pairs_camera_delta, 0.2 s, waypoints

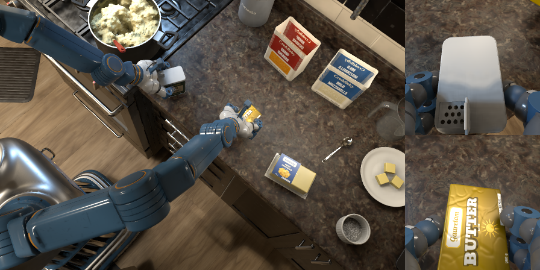R 134 -54 1087, 45 -25 86, 73 66 -19, 53, tips 0 -37 115, 15 36 117, -17 40 117. L -117 -177 1086, 65 0 76, 33 90 -29, 47, tips 0 34 115, 15 -35 117, -15 -35 117. Camera 1078, 5 -33 -94

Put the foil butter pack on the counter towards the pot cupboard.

R: position x=+20 y=+38 z=-12 rotation rx=+0.3 ry=-0.3 rz=-0.5 grip=-15 thumb thumb_x=+0 thumb_y=+14 thumb_z=-4 index index_x=-1 index_y=-8 index_z=-2 middle middle_x=+5 middle_y=-16 middle_z=-4 | L: position x=+0 y=+0 z=+0 rotation rx=+0.0 ry=+0.1 rz=+0.3 grip=-14 thumb thumb_x=+0 thumb_y=-16 thumb_z=-6 index index_x=+0 index_y=+14 index_z=-5 middle middle_x=+0 middle_y=+15 middle_z=-5
